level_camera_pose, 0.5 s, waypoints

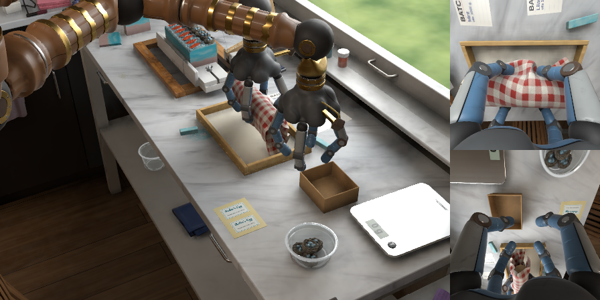R 152 832 1073, -1 100 0, -94 -1 34, 68, tips 0 -44 179, 44 0 179, 0 43 179, -44 0 179. L 48 881 1338, 0 100 0, 94 0 -33, 74, tips 0 46 179, 46 3 178, -3 -47 179, -46 -4 178. Base. Camera 965, -2 61 80, 100 4 0
R538708518499600500406499534068t500500500i500500500m500500500r500500500 L512720584500600500594500467074t500500500i500500500m500500500r500500500 B500500500

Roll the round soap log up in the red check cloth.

R538708518499600500406499533067t500500499 L519716587500600500594500467061t500498500i499497500m503502500r502504500
